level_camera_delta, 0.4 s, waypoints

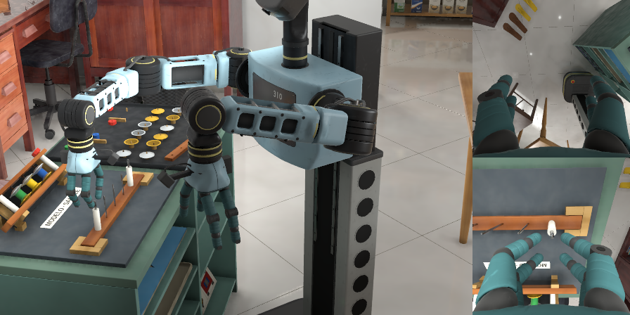R -382 833 1535, 0 100 0, -21 0 -98, 27, tips 18 -22 131, 19 22 131, -19 21 131, -19 -21 131. L -67 671 1131, 0 100 0, -50 0 86, 112, tips 19 66 131, 19 -66 131, -19 -66 131, -19 66 131. Base. Camera 947, -1 43 90, 100 2 0

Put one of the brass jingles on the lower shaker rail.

R500492500500500500500t500500500i500500500m500502501r500498501 L500500500 B500500500
